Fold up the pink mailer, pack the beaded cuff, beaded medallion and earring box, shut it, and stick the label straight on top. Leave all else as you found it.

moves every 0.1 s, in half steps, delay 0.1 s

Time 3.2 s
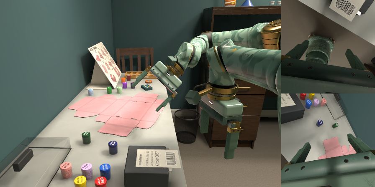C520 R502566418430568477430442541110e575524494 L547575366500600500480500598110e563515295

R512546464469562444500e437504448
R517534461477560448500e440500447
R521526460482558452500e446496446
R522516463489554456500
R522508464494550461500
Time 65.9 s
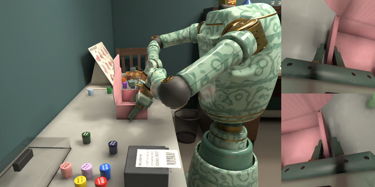C520 R488602513445584500501501600031e525533582 L486602462445584501502500600029e523548390

hold
R500508500501500502500 L497516497
R502492501500500500500 L499498498499500504500
R504466501500500494500 L501472498499500498500
R511426499499500479500e490434506 L508430500499498481500
R522400502498500462500 L521400497500500463500
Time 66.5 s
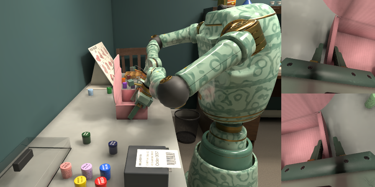C520 R488599513448585500502500600031e525531582 L486600462447585501502501600029e522547389

R531410525499500458500 L527406476499508458500
R533436554499500465500 L525430447498516462500
R532468587500500477500 L519462412496524476500
R532490612499500489500 L514488388497532489500
R533502623500500494500 L513500375499536496500
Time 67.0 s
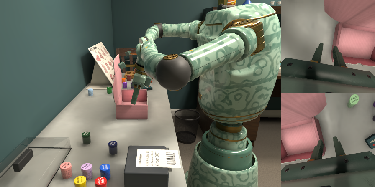C520 R495581525474597501502500600031e530514593 L491580451474597503513501599029e522531379

R533504625 L511502373499536498500
R533504625501500496500 L511502373497534497500
R532504627501500496500 L511504373497534497500
R530504626502500494500 L509504372497536497500
R530504626 L509502372499536498500
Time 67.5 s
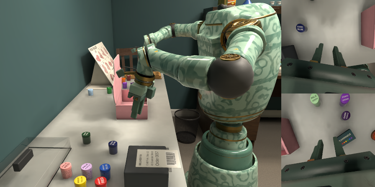C520 R503581557477597500502500600031e558516615 L494580417479597509544501590029e549527354

R531504624499502496500 L509502372499536498500
R533502625499502496500 L511502373497536497500
R531502624501500496500 L511502373497536497500
R529502617 L509502372498536499500
R523502591501500498500 L509502372498536499500
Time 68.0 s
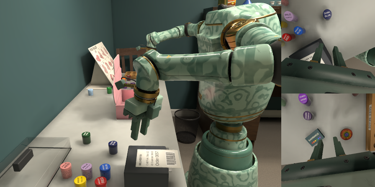C520 R510582591481598500502500600031e585515622 L497581383485598514571501571029e570517346

R515500560 L510502370497536497500
R507500529 L509504372497536497500
R502502509 L511504373497536497500
L511502373496536499500
L509500380498534499500
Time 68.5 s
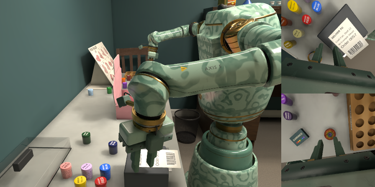C520 R513582605482598500502500600031e593515622 L499581349492598516590500544029e575515345

L508502407498526499500
L504502437496518499500
L502500469496510499500
hold
hold
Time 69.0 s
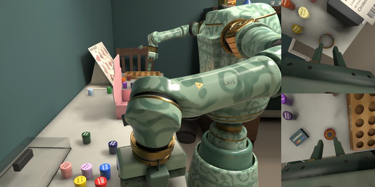C520 R513582605482598500502500600031e593515622 L501582327495598517597500524029e570518346

hold
hold
R502498501
hold
hold
L500500500
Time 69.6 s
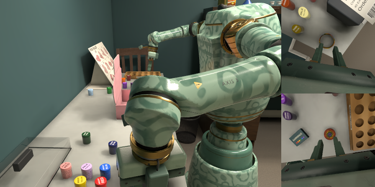C520 R514582605482598500502500600031e593515622 L501582327496599516597500524029e570518346

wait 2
R499508502501500498540 L500510500500500500540
R499520504501500498540 L499522498500500500540
R498536506500502500540 L497536497500502500540
R497546505 L497546497500502500524
R499556504 L498556499
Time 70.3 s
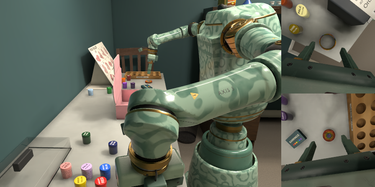C520 R513588606483599500503500600076e592515622 L500588327496599516597500523089e568519347

R499560504 L501560498
R499558502 L502558501
R502550501 L502548501
R502534501 L500534500
R499520502 L501520498
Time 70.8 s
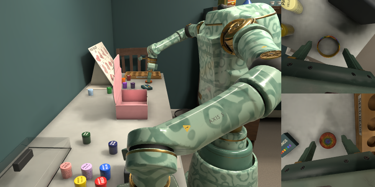C520 R513603606483599500502500600076e587517622 L500602327496599517597500523092e565525348

R500508500
L502502501
hold
hold
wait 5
L500498500500500500494
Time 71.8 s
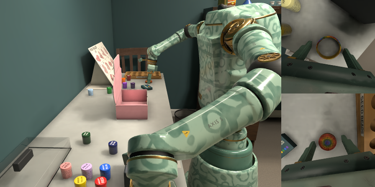C520 R513604606483598500502500600076e586518622 L500604327496599516597500523092e564526348

hold
L502498501500500500494
hold
L500500500500500500494
L500500500
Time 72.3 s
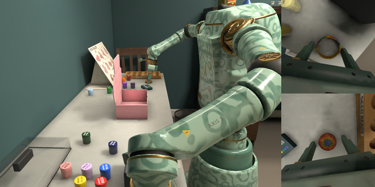C520 R513604606483598500502500600076e586518622 L500604327496599516597500523074e564526348

L500500500500500500494
hold
L502498501500500500494
hold
hold
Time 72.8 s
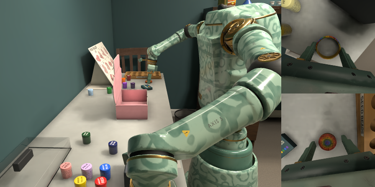C520 R513604606483598500502500600076e586518622 L500604327496599516597500523067e564526348

L500500500
L500494500
L499482502
L499458502
L499430502
L500410506502498499500
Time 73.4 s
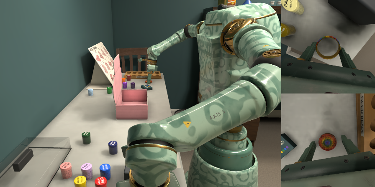C520 R513604606483598500502500600076e586518622 L500598327496599516597500523067e565524348

L499400512502496499500
L496414538500490500500
L492448575500482500500
R502500501 L489480605500476500500
L486496621500472500500
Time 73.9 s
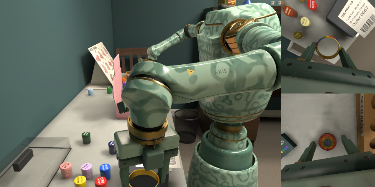C520 R513604606483598500502500600076e586518622 L499578338494599515594501533067e572516346

L487502627502470501500
L487502627501470502500
L486504629501470502500
L486504629502470501500
L487504627500470500500e452520510
